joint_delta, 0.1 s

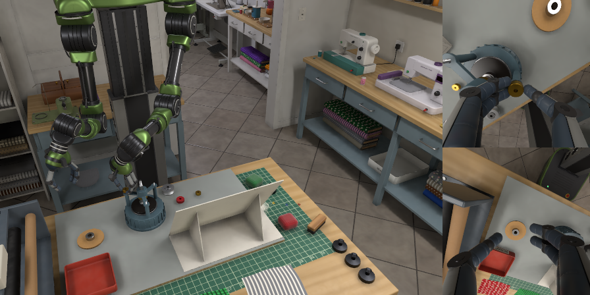R joints 21 3 122 -25 -92 -147, 451 -411 1085, -1 0 -100, -47 88 1, 45, tips 0 -32 145, 12 30 146, -12 30 146. L joints -40 32 65 40 -98 91, 476 -199 1003, 1 0 -100, -70 -71 -1, 20, tips 0 20 145, 12 -17 146, -12 -17 147. Torso joints 780. Base. Camera 1696 -336 1971, -76 35 -55, 42 91 0

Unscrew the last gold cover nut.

R500500501500499500501t500500500i500500500m500500500 L497536440492421369495t500497500i500501500m500501500 B500500500
